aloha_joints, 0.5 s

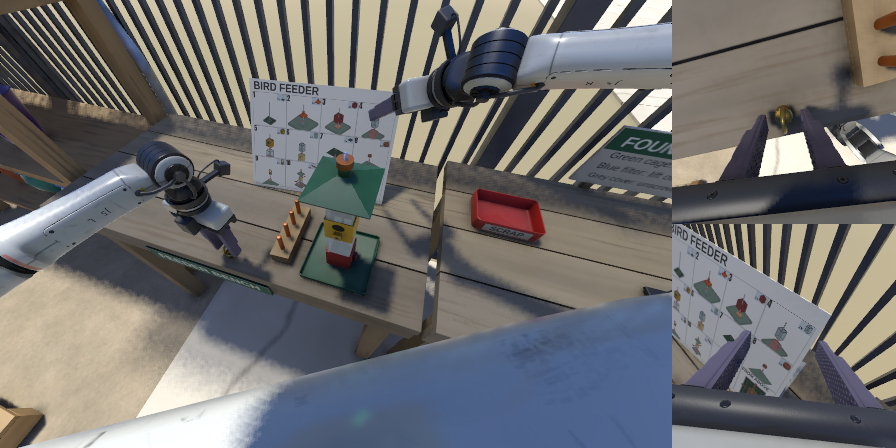R joints 118 56 -123 109 -125 43 65, 636 -257 262, 78 11 -62, 14 -99 0, 88. L joints 63 36 -72 91 -112 92 15, 490 189 39, 0 0 -100, -58 -81 0, 45. Torso joints 403. Base. Head -12 54. Camera 142 -16 543, 58 -12 -81, -21 -98 0
[1.101, 0.634, -1.249, 1.590, -1.948, 1.604, 0.267, 0.35, 2.057, 0.975, -2.138, 1.897, -2.180, 0.742, 1.129, 0.69, 0.403, 0.000, 0.000, 0.000, -0.213, 0.937]

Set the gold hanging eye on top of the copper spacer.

[1.093, 0.632, -1.253, 1.583, -1.954, 1.594, 0.264, 0.04, 2.056, 0.975, -2.138, 1.897, -2.180, 0.742, 1.130, 0.69, 0.403, 0.000, 0.000, 0.000, -0.213, 0.937]
